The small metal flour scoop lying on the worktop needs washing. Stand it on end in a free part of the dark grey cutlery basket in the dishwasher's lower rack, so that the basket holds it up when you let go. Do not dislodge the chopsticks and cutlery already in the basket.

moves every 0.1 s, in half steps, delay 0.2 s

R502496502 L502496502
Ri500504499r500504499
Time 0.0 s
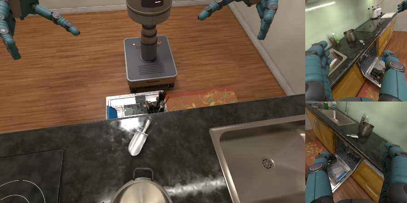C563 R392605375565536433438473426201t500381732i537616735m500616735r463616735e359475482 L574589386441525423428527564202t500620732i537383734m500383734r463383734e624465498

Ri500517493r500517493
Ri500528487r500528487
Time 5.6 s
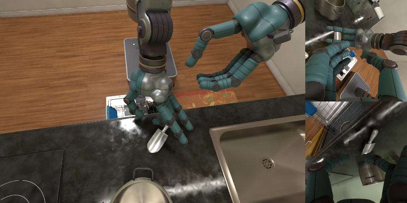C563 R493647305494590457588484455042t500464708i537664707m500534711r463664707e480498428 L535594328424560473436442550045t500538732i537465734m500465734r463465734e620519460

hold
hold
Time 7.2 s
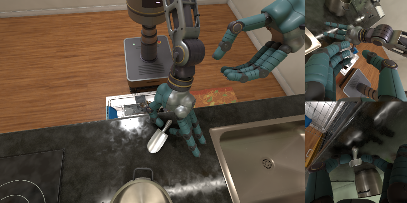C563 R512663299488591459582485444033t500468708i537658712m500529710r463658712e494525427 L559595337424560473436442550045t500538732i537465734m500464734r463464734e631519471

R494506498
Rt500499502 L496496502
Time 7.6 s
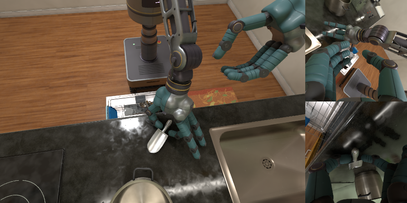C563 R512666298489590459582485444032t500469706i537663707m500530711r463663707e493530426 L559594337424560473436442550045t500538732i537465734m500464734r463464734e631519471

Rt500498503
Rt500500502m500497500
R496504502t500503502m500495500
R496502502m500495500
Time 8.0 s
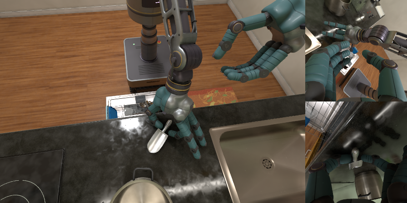C563 R512666298489590459582485444032t500469706i537664706m500530711r463664706e493530426 L559594337424560473436442550045t500538732i537465734m500464734r463464734e631519470

Rt500503502m500495500
Rt500502501m500495500
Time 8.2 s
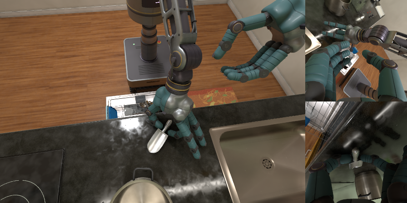C563 R512666298489590459582485444027t500470706i537664706m500526711r463664706e493530426 L559594337424560473436442550045t500538732i537465734m500464734r463464734e631519470

R498502502t500502501m500495500
Rt500503501m500495500
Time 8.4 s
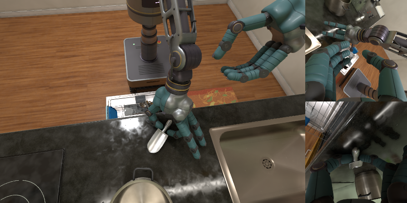C563 R511666298489590459582485444023t500472707i537664706m500524711r463664706e493529426 L559594337424560473436442550045t500538732i537465734m500464734r463464734e631519470

Rt500503501m500495500
R498502502t500503501m500495500
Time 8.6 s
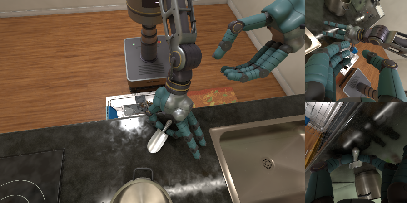C563 R511666298489590459582485445019t500473707i537664706m500521711r463664706e493529426 L559594337424560473436442550045t500538732i537465734m500464734r463464734e631519470

Rt500503501m500495500
Rt500501500i500499501m500496498r500499501
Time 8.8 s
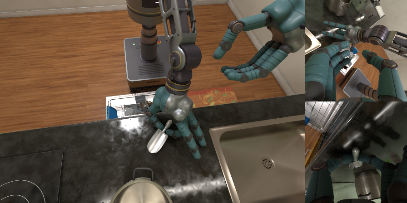C563 R511666298489590459582485445014t500475707i537664706m500518711r463664706e493529426 L559594337424560473436442550045t500538732i537465734m500464734r463464734e631519471

Rt500506496i500494506m500488492r500494505
Rt500511494i500490508m500480487r500490508
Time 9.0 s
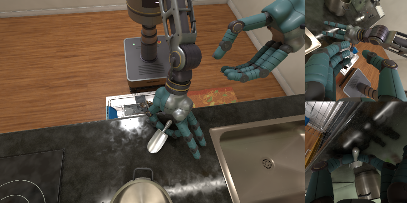C563 R511666298489590459582485445012t500476707i537664706m500517711r463664706e493529426 L559594337424560473436442550045t500538732i537465734m500464734r463464734e631519471

Rt500512493i500490508m500479486r500490508
Rt500513494i500490508m500478487r500490508 L496496502
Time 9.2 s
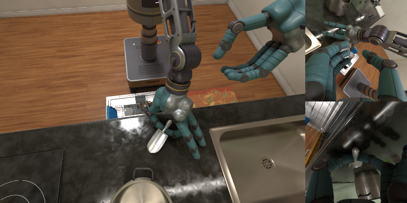C563 R511666297489590459582485445011t500477706i537662709m500516710r463661709e493529426 L559594337424560473436442550045t500538732i537465734m500464734r463464734e631519471

Ri500490507m500478488r500490507
Ri500489507r500489507
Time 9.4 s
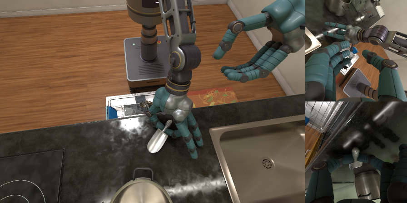C563 R511666297489590459582485445009t500477706i537654715m500515709r463654714e493529426 L559594337424560473436442550045t500538732i537465734m500464734r463464734e631519471

Ri500489507r500489507
Ri500489507r500489506
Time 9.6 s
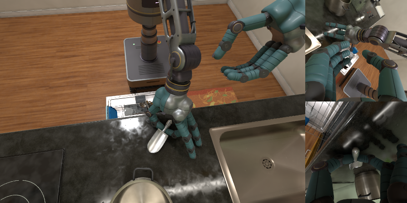C563 R511666297489590459582484445009t500477706i537648720m500515709r463648719e493529426 L559594337424560473436442550045t500538732i537465734m500464734r463464734e631519471

Ri500489506r500489506
R498494504498498500500i500489506r500489506
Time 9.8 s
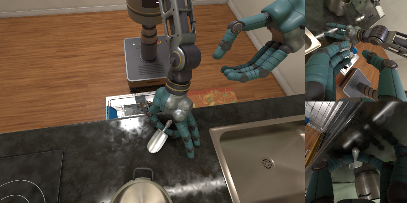C563 R511666297489590459582484445009t500477706i537641723m500515710r463641723e493529426 L559594337424560473436442550045t500538732i537465734m500464734r463464734e631519471

R496486504496496500500t500513494i500489506m500478487
R494472506492488500500i500489506r500493504
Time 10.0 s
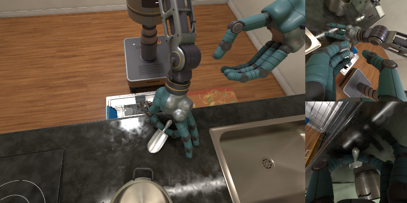C563 R512666297490590458582484445009t500477706i537638726m500515710r463634726e493529426 L559594337424560473436442550045t500538732i537465734m500464734r463464734e631519471

R494452508488480499500r500494503
R497438514482470497500
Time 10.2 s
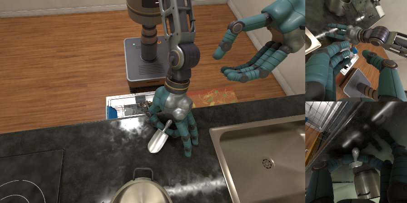C563 R512665297491590456583483446009t500477706i537632729m500515710r463629729e493527427 L559595337424560473436442550045t500538732i537465734m500464734r463464734e631519471

R499430522478462497500i500497501
R503436532476456497500
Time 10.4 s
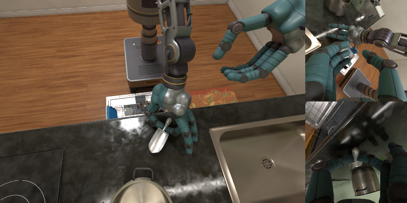C563 R511660298495587451587479455009t500477706i537627732m500515710r463626731e493519428 L559595337424560473436441550045t500538732i537465734m500464734r463464734e631519470

R506444536474454495500
R510456540474454495500
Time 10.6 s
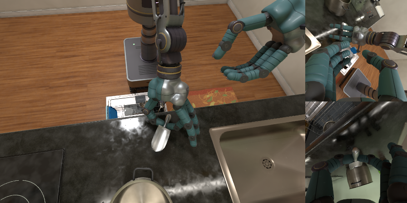C563 R512654300504582443592475470009t500477706i537625732m500515710r463625732e491507429 L559594337424560473436441550045t500538732i537465734m500464734r463464734e631519470

R510464544474452495500
R514470547474452495500
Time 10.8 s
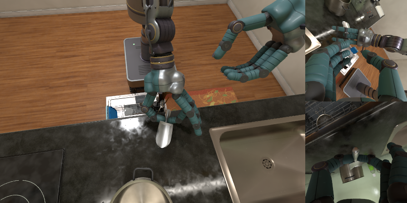C563 R513648303515576437595471488009t500477706i537624732m500515710r463625732e488498431 L559594337424560473436441550045t500538732i537465734m500464734r463464734e631519470

R512474548472452493500
R514476549472452493500
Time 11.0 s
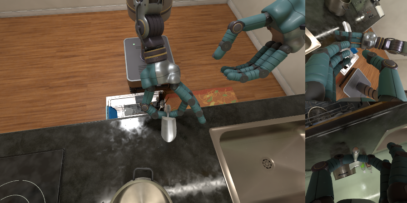C563 R515644308527569433595470507009t500477706i537624732m500515710r463625732e484493431 L559594337424560473436441550045t500538732i537465734m500464734r463464734e631519470

R512478550472450493500
R514478547472450493500
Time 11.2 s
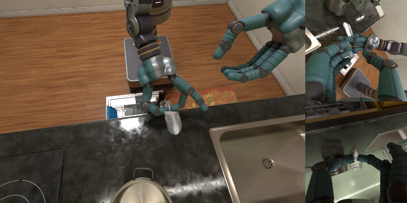C563 R517642313540562432592470526009t500477706i537624732m500515710r463624732e479492431 L559594337424560473436441550045t500538732i537465734m500464734r463464734e631519470

R510480546472450493500
R512478544472450491500
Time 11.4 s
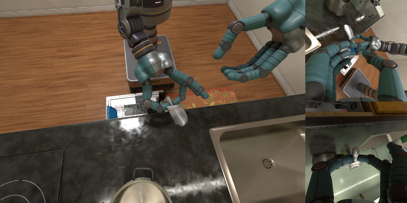C563 R519639318552555434585472544009t500477706i537624732m500515710r463624732e474492429 L559594337424560473436442550045t500538732i537465734m500464734r463464734e631519470

R512478544472450491500
R514478543472450491500
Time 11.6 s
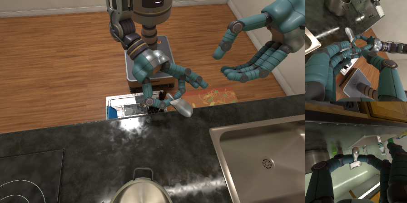C563 R521637323563547439576476560009t500477706i537624732m500515710r463624732e469494427 L559594337424560473436442550045t500538732i537465734m500464734r463464734e631519470

R514478543470450493500
R512478542470450493500
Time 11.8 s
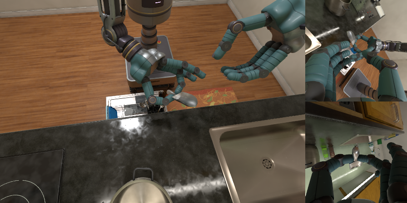C563 R523635327574540446564481574009t500477706i537624732m500515710r463624732e464498425 L559594337425560473436442550045t500538732i537465734m500464734r463464734e631519471

R514478541472452491500
R512482538476456493500
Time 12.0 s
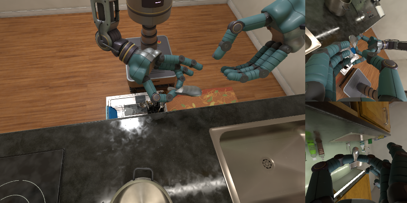C563 R526632332583534456550488586009t500477706i537624732m500515710r463624732e461502423 L559594337425560473436442550045t500538732i537465734m500464734r463464734e631519471

R509486530480464495500
R507488522484474495500
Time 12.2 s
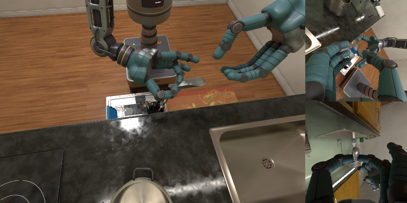C563 R528630337590528467535495593009t500477706i537624732m500515710r463624732e459506421 L559594337425560473436442550045t500538732i537465734m500464734r463464734e631519471

R505490514488482495500
R500492508492490496500
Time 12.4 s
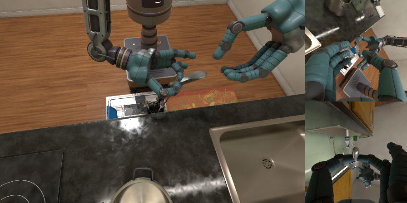C563 R529629340594526477524501597009t500477706i537624732m500515710r463624732e458510420 L559594337425560473436442550045t500538732i537465734m500464734r463464734e631519471

hold
hold
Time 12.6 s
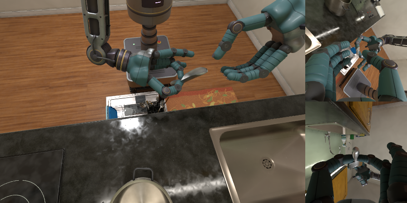C563 R529628342595524481518505598009t500477706i537624732m500515710r463624732e457513420 L559594337425560473436442550045t500538732i537465734m500464734r463464734e631519471

hold
hold
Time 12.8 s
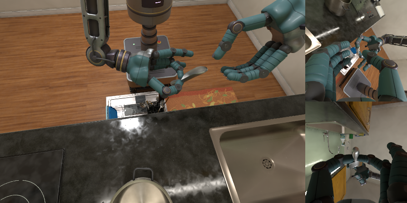C563 R529628342596523482517505598009t500477706i537624732m500515710r463624732e457514419 L559594337424560473436442550045t500538732i537465734m500464734r463464734e631519471

hold
R500496502
hold
R500494502
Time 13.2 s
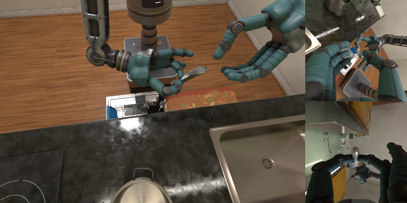C563 R529628341596523481518505598009t500477706i537624732m500515710r463624732e457514419 L559594337424560473436442550045t500538732i537465734m500464734r463464734e631519471

hold
hold
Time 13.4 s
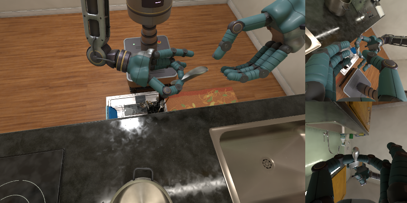C563 R530628341596523481518505598009t500477706i537624732m500515710r463624732e457514419 L559594337424560473436442550045t500538732i537465734m500464734r463464734e631519471

hold
L492502502498500500500t500498500i500502500m500502500r500502500
L484508505496502498500t500496500i500504500m500504500r500504500
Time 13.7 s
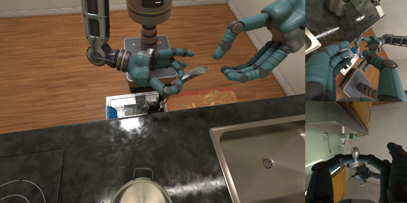C563 R530628341596523481518505598009t500477706i537624732m500515710r463624732e457514419 L559594337424560473436442550045t500538732i537465734m500464734r463464734e631519471

L468520505496504496500i500504500
L458528506494506494500t500496500i500504500m500504500r500504500
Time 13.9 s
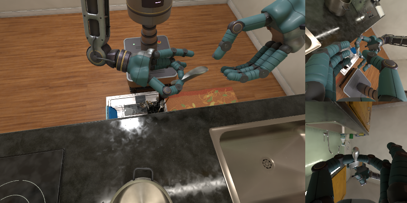C563 R530628341596523481518505598009t500477706i537624732m500515710r463624732e457514419 L559595337424560473436442550045t500538732i537465734m500465734r463465734e631519471

L454538506496506494500t500496500i500504500m500504500r500504500
L458540506496502494500t500499500i500501500m500501500r500501500
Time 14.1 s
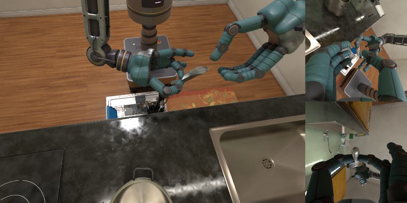C563 R530628341596523481518505598009t500477706i537624732m500515710r463624732e457514419 L556597337425560473436443552039t500535731i537468734m500467734r463467734e631520470

L464538506t500492498i500504499m500504499r500504499
R498496502 L468536505t500499500i500500501m500500501r500500501
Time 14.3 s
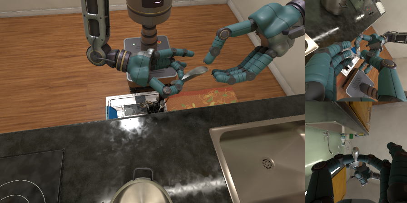C563 R530628341596523481518505598009t500477706i537624732m500515710r463624732e457514419 L552601338425561474436445555035t500533731i537470734m500470734r463470734e630521469

L476528503500500500500t500493498i500504499m500504499r500504499
L482518503t500501502i500500501m500500501r500500501
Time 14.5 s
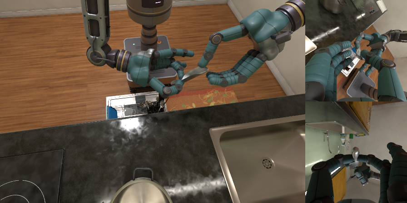C563 R530628341596523481518505598009t500477706i537624732m500515710r463624732e457514419 L548606338426562473436447555033t500532731i537471734m500471734r463471734e629522468

L490506502t500497499i500502499m500502499r500502499
Lt500493498i500504499m500504499r500504499
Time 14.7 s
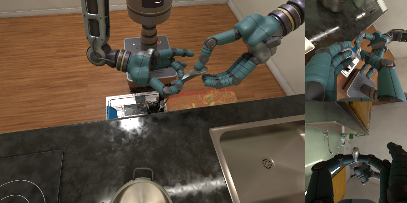C563 R530628341596523481518505598009t500477706i537624732m500515710r463624732e457514419 L546609338426562474436447555029t500529731i537472734m500471734r463471734e629523467

Lt500502500i500499500m500500501r500500501
Lt500504502i500499501m500499501r500499501
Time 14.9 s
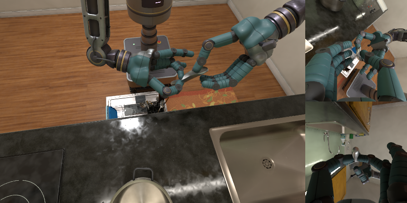C563 R530628341596523481518505598009t500477706i537624732m500515710r463624732e457514419 L545611338426562474436446555028t500528731i537473734m500472734r463472734e629524467

hold
Lt500503501
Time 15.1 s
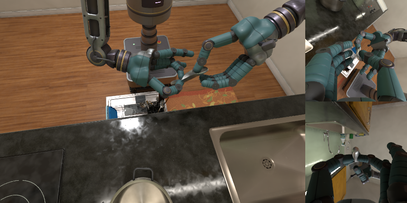C563 R530628341596523481518505598009t500477706i537624732m500515710r463624732e457514419 L545610338426562473436447555022t500525730i537475734m500474734r463474734e629524467

hold
L500496504
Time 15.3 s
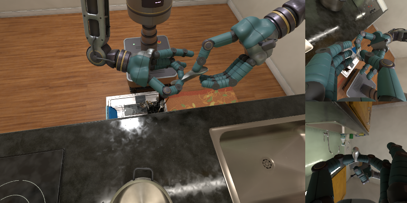C563 R530628341596523481518505598009t500477706i537624732m500515710r463624732e457514419 L545611338426562474436447555029t500530732i537473735m500473735r463473735e629524467

hold
hold
hold
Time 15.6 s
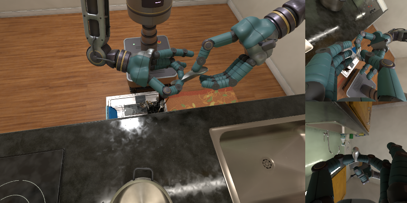C563 R530628341596523481518505598009t500477706i537624732m500515710r463624732e457514419 L545611338426562474436447555029t500530732i537473735m500473735r463473735e629524467

Lt500498500i500503500m500503500r500503500
Lt500495500i500505500m500505500r500505500
Li500505500m500505500r500505500
Lt500495500i500505500m500505500r500505500
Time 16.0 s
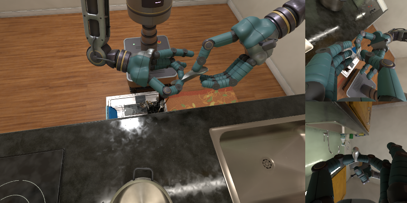C563 R530628341596523481518505598009t500477706i537624732m500515710r463624732e457514419 L545611338426562473436447555029t500530732i537473735m500473735r463473735e629524467

Lt500495500i500505500m500505500r500505500
Lt500495500i500505500m500505500r500505500
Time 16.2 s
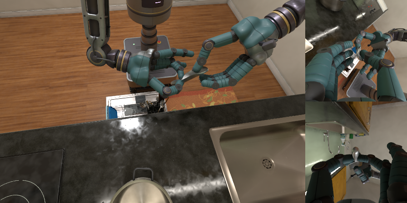C563 R530628341596523481518505598009t500477706i537624732m500515710r463624732e457514419 L545611338426562474436447555022t500527732i537477735m500477735r463477735e629524467

Lt500496500i500505500m500505500r500505500
Lt500496500i500505500m500505500r500505500
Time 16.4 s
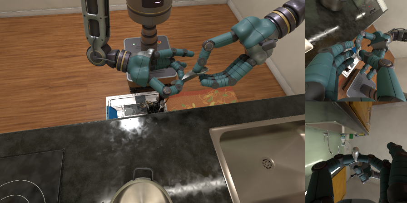C563 R530628341596523481518505598009t500477706i537624732m500515710r463624732e457514419 L545611338426562474436447555017t500524732i537479735m500479735r463479735e629524467

Lt500496500i500505500m500505500r500505500
Lt500495500i500506500m500506500r500506500
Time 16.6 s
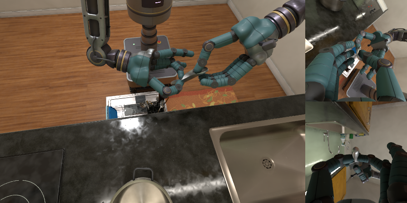C563 R530628341596523481518505598009t500477706i537624732m500515710r463624732e457514419 L545611338426562474436447555011t500522732i537482735m500482735r463482735e629524467

Lt500501500i500506500m500506500r500506500
Lt500496499i500502499m500502499r500502499
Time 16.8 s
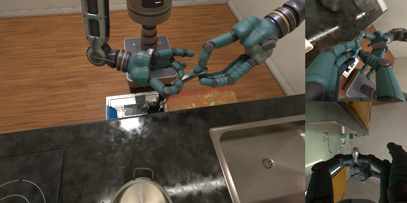C563 R530628341596523481518505598009t500477706i537624732m500515710r463624732e457514419 L545611338426562474436447555007t500520732i537485735m500485735r463485735e629524467

Lt500487494i500505497m500506496r500505497
L498496502t500478490i500508495m500509495r500508495
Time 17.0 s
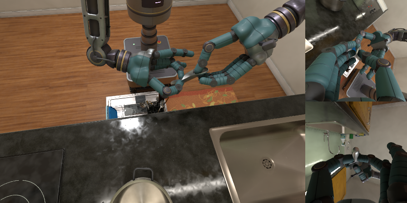C563 R530628341596523481518505598009t500477706i537624732m500515710r463624732e457514419 L545611338426562474436447555004t500519732i537489735m500487735r463489735e629524467

Lt500477489i500509495m500512494r500509495
Lt500480491i500507497m500515494r500507497
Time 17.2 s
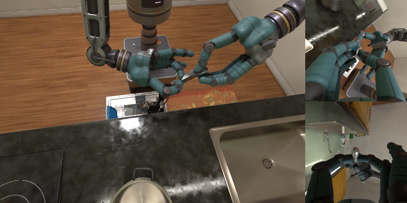C563 R530628341596523481518505598009t500477706i537624732m500515710r463624732e457514419 L545611338426562474436447555003t500518732i537490734m500487735r463490734e629524467

Lm500518493
Lt500483492m500519493
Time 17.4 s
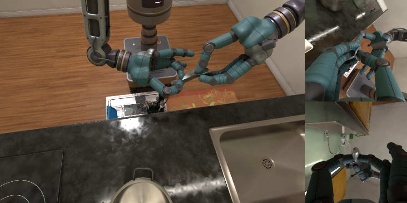C563 R530628341595523481518505598009t500477707i537624732m500515710r463624732e457514419 L545611338426562474436447555001t500514730i537496730m500485735r463496730e629524467

hold
Lm500520493
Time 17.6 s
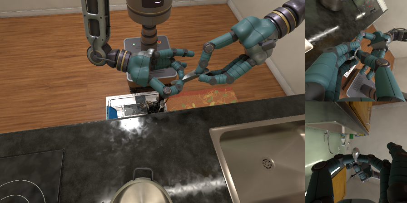C563 R530628341595523481518505598009t500477707i537624732m500515710r463624732e457514419 L545611338426562474436447555000t500513730i537498730m500484735r463500729e629524467

Rt500507497m500488494
Rt500500501m500499500
Rt500499500m500501500
Rt500498499m500501499
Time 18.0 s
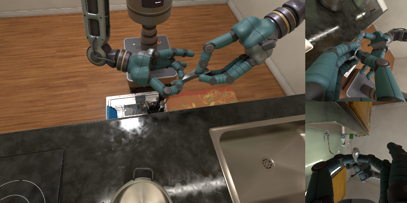C563 R530628341595523481518505598009t500477707i537624732m500515710r463624732e457514419 L545611338426562474436447555000t500513730i537498730m500485735r463500729e629524467

Rt500498499m500501499
Rt500497499m500502499 Li500503499m500521491r500502500
